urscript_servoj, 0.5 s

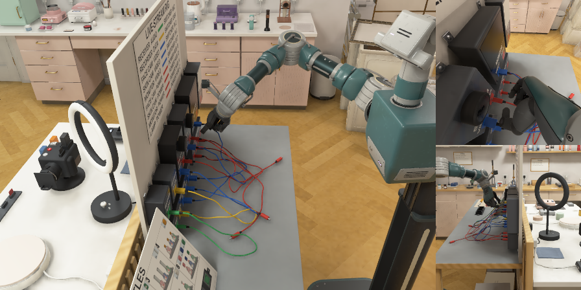R joints 111 47 -117 101 -112 86 -5, 621 -258 207, 61 13 -78, -23 -92 -33, 13, tips 18 28 107, 17 67 108, 6 43 75, -10 41 64, -22 39 58. Torso joints 737. Base. Camera 577 898 972, 0 -81 -58, -100 3 -3
servoj([1.9357, 0.8213, -2.0340, 1.7590, -1.9548, 1.4936, -0.0881])
rq_move(221)
set_thumb([0.018, 0.028, 0.107])
set_index([0.017, 0.067, 0.108])
set_middle([0.006, 0.043, 0.075])
set_ring([-0.010, 0.041, 0.064])
set_little([-0.022, 0.039, 0.058])
set_torso([0.737])
set_base([0.000, 0.000, 0.0000])

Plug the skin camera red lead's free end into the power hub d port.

servoj([1.9823, 0.6813, -2.0305, 2.0118, -1.9752, 1.5804, -0.0495])
rq_move(225)
set_index([0.017, 0.065, 0.108])
set_middle([0.006, 0.044, 0.075])
set_ring([-0.010, 0.041, 0.065])
set_little([-0.021, 0.039, 0.060])
set_torso([0.738])
set_base([0.000, 0.000, -0.0010])
